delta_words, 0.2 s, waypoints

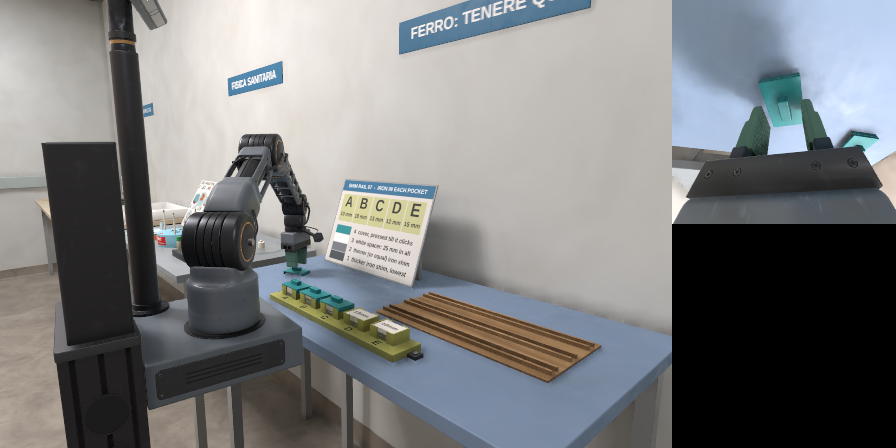R -134 360 1386, 0 100 1, -50 1 -87, 41. Base. Camera 395, 0 17 99, 100 2 0

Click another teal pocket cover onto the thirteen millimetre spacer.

R down 13 close 8
